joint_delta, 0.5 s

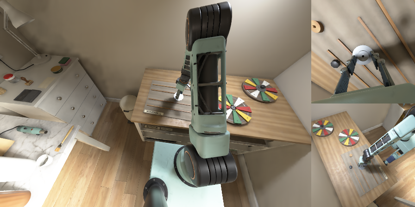R joints -15 46 -15 106 24 25 102, 536 27 825, 10 0 -99, -88 47 -9, 53. Torso joints 384. Base. Camera -11 145 1507, 53 8 -84, 14 -99 0

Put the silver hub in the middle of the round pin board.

R497509500498497492506460 B500500500
